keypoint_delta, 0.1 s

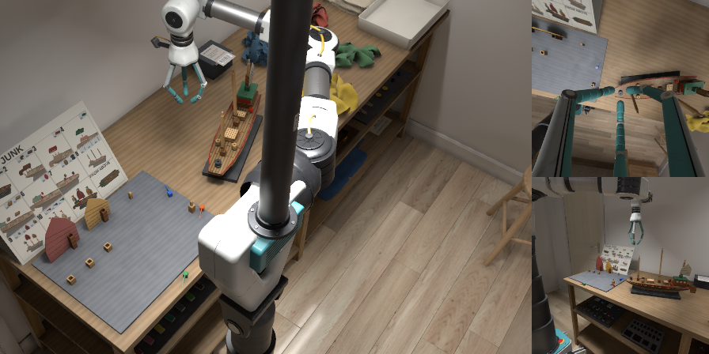R -176 1187 1315, 0 100 1, 78 -1 62, 25, tips 0 -19 199, 16 10 200, -16 10 200. Base. Camera 1524, 3 76 65, 100 -5 0

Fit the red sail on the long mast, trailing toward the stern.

R440516443512500493486500505t500500500i500500500m500500500 B500500500
